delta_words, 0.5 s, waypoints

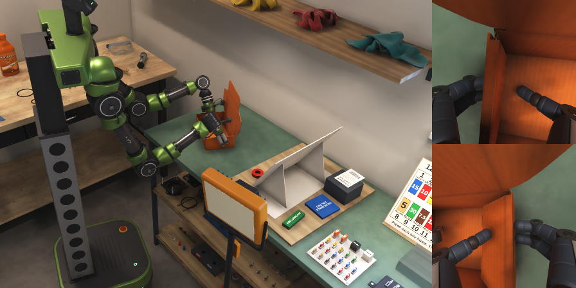R 97 1270 1779, 40 87 28, 31 16 -94, 34, tips 0 -28 131, 12 23 131, -12 23 131. L 47 1307 1974, 22 96 16, 25 11 -96, 36, tips 0 28 129, 12 -26 130, -12 -26 131. Base. Camera 1315, 3 59 81, 100 -5 0

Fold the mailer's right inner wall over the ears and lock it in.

R right 4 down 40 near 2 tipnear 9 cw 5 close 5t500503499i500499499m500498500 L left 1 down 10 away 1 tipaway 1 open 7t500508504i500499500m500500500 B500500500
